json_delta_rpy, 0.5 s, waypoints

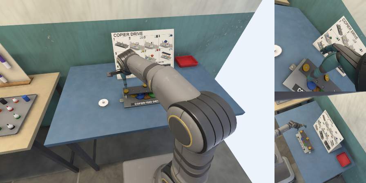R 511 133 142, 0 0 -100, 100 3 0, 81, tips 13 -10 103, 18 89 104, 4 90 105. Base. Head -9 47. Camera 18 146 574, 68 -11 -73, -16 -99 0

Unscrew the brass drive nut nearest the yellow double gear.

{"arm": {"position": {"x": -0.4, "y": 0.4, "z": -10.2}, "rotation": {"roll": 0.0, "pitch": 0.0, "yaw": -18.4}, "grip": 0.79, "thumb": {"thumb_x": 0.1, "thumb_y": 11.9, "thumb_z": 1.1}, "index": {"index_x": 1.4, "index_y": -14.9, "index_z": 1.2}, "middle": {"middle_x": 1.7, "middle_y": -12.1, "middle_z": 0.0}}, "base": {"forward": -0.1, "left": 0.1, "turn_left": 0.0}}
